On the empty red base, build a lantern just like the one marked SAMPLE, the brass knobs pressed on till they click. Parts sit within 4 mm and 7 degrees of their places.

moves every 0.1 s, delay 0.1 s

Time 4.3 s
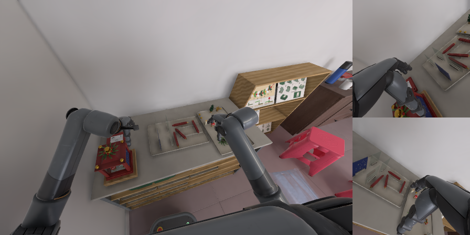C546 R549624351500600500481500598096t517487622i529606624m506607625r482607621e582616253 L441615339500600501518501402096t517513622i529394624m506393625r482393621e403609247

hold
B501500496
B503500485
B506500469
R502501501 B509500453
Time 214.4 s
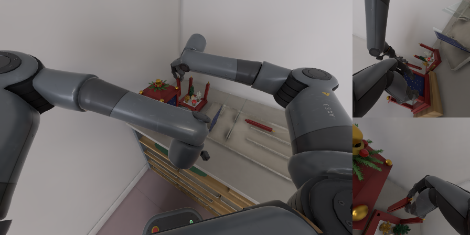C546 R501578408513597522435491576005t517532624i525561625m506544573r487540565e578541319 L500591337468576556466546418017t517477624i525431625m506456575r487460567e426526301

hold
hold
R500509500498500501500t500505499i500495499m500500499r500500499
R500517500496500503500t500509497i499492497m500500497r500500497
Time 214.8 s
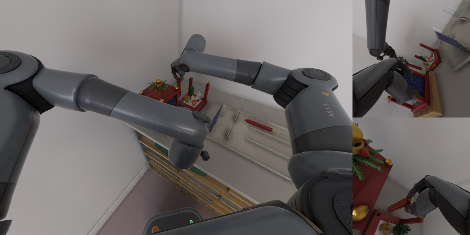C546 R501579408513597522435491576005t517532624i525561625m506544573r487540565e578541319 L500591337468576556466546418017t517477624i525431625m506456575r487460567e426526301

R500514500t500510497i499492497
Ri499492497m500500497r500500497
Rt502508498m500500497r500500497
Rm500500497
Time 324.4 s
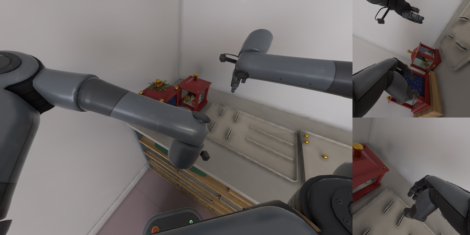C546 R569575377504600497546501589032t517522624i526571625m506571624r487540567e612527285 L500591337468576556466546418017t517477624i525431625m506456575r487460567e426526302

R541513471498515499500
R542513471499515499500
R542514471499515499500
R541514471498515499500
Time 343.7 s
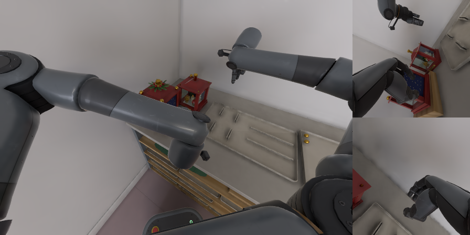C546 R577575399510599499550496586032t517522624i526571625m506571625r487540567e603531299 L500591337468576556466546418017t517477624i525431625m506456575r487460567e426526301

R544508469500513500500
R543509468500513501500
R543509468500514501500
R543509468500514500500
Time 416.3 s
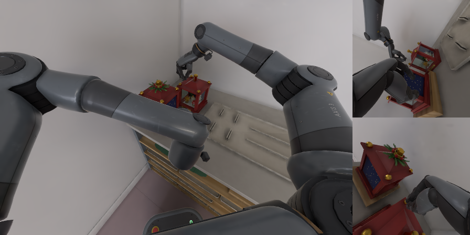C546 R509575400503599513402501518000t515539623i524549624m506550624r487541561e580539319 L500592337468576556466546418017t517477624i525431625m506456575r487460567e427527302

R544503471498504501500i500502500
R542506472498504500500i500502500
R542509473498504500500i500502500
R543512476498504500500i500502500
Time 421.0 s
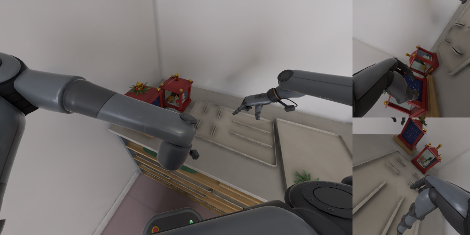C546 R590608365503600506410500543069t517487621i529602625m506544575r487540567e617529272 L487592336463577553475546415017t517477624i525431625m506456575r487460567e419525299

L482500498500495501500 B500500477
L483499497500495500500e489502496 B500500478
R499500500 L483499497500496500500 B500500479
R498499501 L483500497500496500500 B500500480
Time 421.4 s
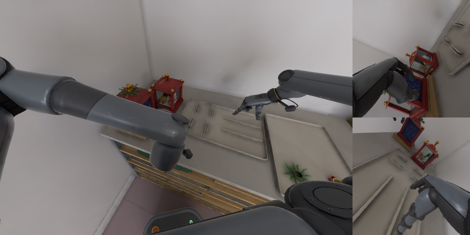C546 R590608365503600506410500543069t517487621i529602625m506544575r487540567e617529271 L479592335459576550481546413017t517477624i525431625m506456575r487460567e414525297

R497499501 L483500496500496500500 B500500481
R497500502 L485500497500496500500 B500500483
R497500502 L486500497500496500500 B500500484
R496500503500499500500 L487500496500496500500 B500500487
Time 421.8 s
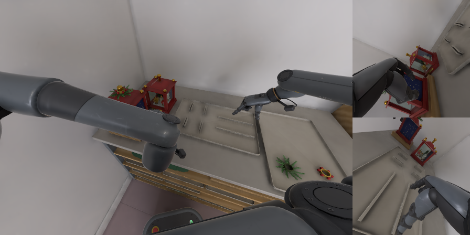C546 R589608365503600506410500543069t517487621i529602625m506544575r487540567e617530272 L472592334456576547486546413017t517477624i525431625m506456575r487460567e410525295

R495500503 L488500497500496500500 B500500489
R495499503500499500500 L490500497 B500500492
R494499503500499500500 L492500497500498500500 B500500494
R494500503500499500500 L493500498500498500500 B500500497
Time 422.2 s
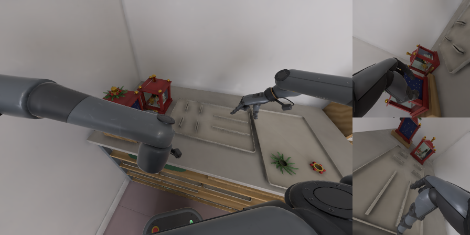C546 R587608366503600506409500542069t517487621i529602625m506544575r487540567e617531273 L467592332454576545490546412017t517477624i525431625m506456575r487460567e407524293

R494500503500499500500 L494500499
R495500503500499500500 L496500499500499500500
R496499503 L497500499
R498500502500499500500
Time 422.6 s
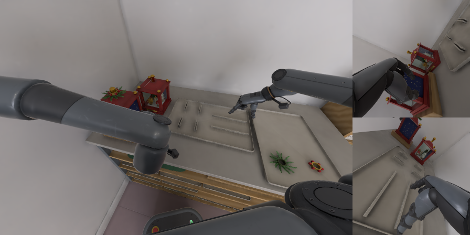C546 R585608368503600506408500540069t517487621i529602625m506544575r487540567e617532275 L465592332453576544492546412017t517477624i525431625m506456575r487460567e406524292

R499500500
hold
hold
R502498492500496500500t500505502i500501500
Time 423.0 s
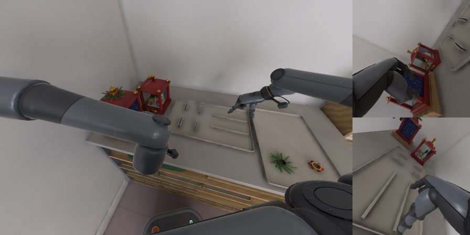C546 R584608368503600506408500539069t517487621i529602625m506544575r487540567e617532275 L464592331453576544492546412017t517477624i525431625m506456575r487460567e405524292

R505498485499492500500t500511502i500495500
R508498479499489501500t500514502i499490500
R509498475499487501500t500511500i499488500
R509499473499487501500t499510500i499489500
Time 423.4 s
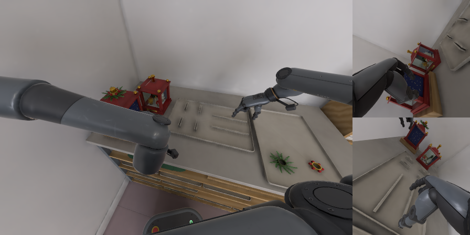C546 R587607361501600506404500527053t517499624i528594625m506544575r487540567e617530273 L464592331453576544492546412017t517477624i525431625m506456575r487460567e406524292

R509499474498487500500t499510500i499489500
R510499474498487500500t500512500i499489500
R510500474498487501500t500511500i499489500
R509500473498487501500t500509500i499489500
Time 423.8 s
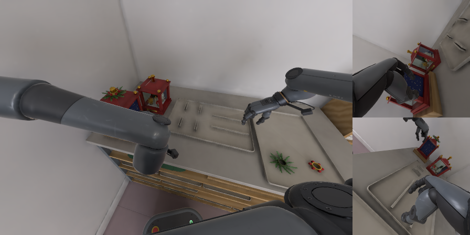C546 R591607349500600504400500508034t517512624i527581625m506544575r487540567e617526268 L464592331453576544492546412017t517477624i525431625m506456575r487460567e406524292

R509499474499487500500t500507500i499488500
R510498474499487500500t500507500i499487500
R509499474498487501500t500508500i499494500
R509500474498487501500t500510500i499494500
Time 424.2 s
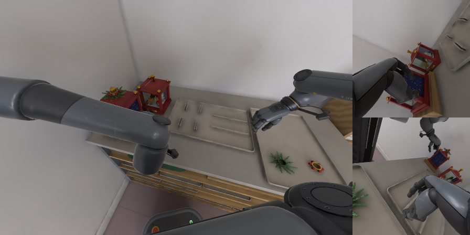C546 R595606338499600502401499488018t517521624i525566625m506544575r487540567e617523264 L464592331453576544492546412017t517477624i525431625m506456575r487460567e406524292

R509500474498487500500t500505499i499493498
R509499474499487500500t501517495i498480493m500500497r500500498
R509499474499487500500t500503500i500499500m500499500r500499500
R509501476498487500500t501509498i500494498m500500499r500500499
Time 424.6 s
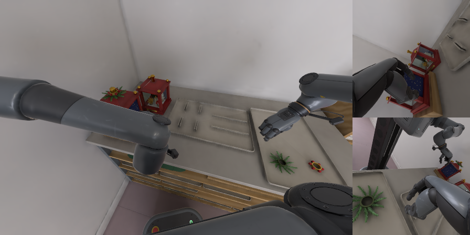C546 R599606326498600501405498469000t517533622i524553622m506544574r487540566e616519261 L464592331453576544492546412017t517477624i525431625m506456575r487460567e406524292

R508504478498487500500t500494502i501510503m500500502r500500501
R507508483498487501500t500497501
R505512487499487501500m500500501
R502515492499489500500i500503501
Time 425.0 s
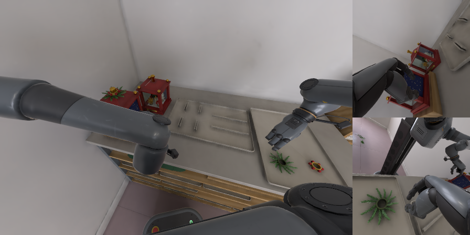C546 R602609318497600498413496451004t517532623i525560624m506544575r487540567e615518259 L464592331453576544492546412017t517477624i525431625m506456575r487460567e406524292

R501514497499492500500
R500509499499496500500
hold
hold
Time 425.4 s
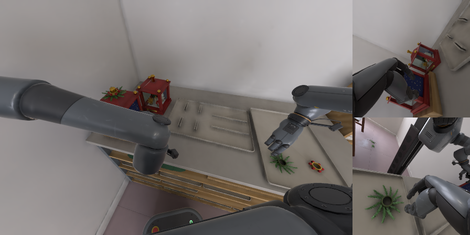C546 R603614316497600496419496442006t517531624i525562625m506544575r487540567e616520261 L464592331453576544492546412017t517477624i525431625m506456575r487460567e405524292

hold
hold
hold
R500507497500496500500
R500514494501493500500
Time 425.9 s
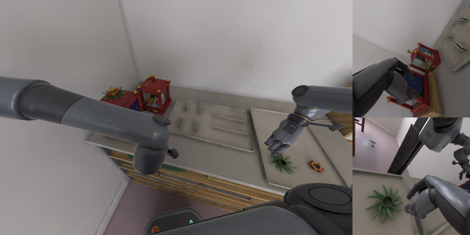C546 R603614316497600496418496442006t517531624i525562625m506544575r487540567e616520262 L464592331453576544492546412017t517477624i525431625m506456575r487460567e406524292

R500517495500495500500
R500514498500498500500
R500508499
hold
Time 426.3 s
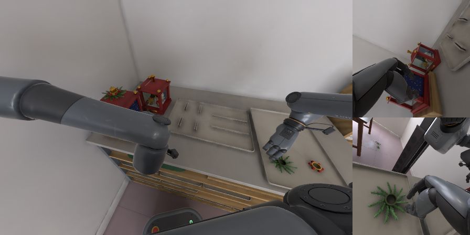C546 R603620314497600496423496437006t517531624i525562625m506544575r487540567e617523263 L464592331453576544492546412017t517477624i525431625m506456575r487460567e406524292

hold
Rt500503500i500497500
R500500500t500505500i500495500
Rt500505500
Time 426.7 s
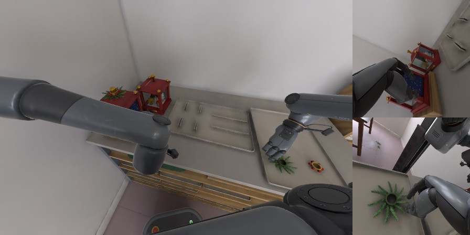C546 R603620314498600497423496437005t517531624i525562625m506544575r487540567e617523264 L464592331453576544492546412017t517477624i525431625m506456575r487460567e406524292

Rt500505500i500495500
Rt500505500i500495500
Rt500502499i500497499
Rt501506498i500493497m500500497r500500497
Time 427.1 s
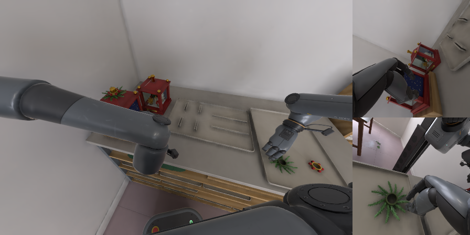C546 R603620314498600497423496437000t517536624i524557626m506544575r487540567e617523264 L464592331453576544492546412017t517477624i525431625m506456575r487460567e406524292

hold
Rt501508498i499492498m500500497r500500497
Rt501508498m500500497r500500497
Rm500500497r500500497
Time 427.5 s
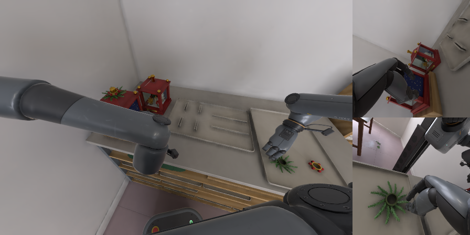C546 R603620314498600497423496437000t517536624i524556625m506544572r487540564e617523264 L464592331453576544492546412017t517477624i525431625m506456575r487460567e406524292

Rm500500497r500500497
hold
R500498500m500500497r500501498
R500490500
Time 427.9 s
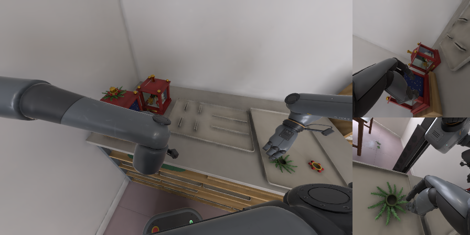C546 R603620314498600497423496437000t516536624i524556625m506544569r487540560e617523264 L464592331453576544492546412017t517477624i525431625m506456575r487460567e406524292

R499479501500501500500
R494468504500506500500m500501498r500501498
R487462510500513500500
R476466519500516500500
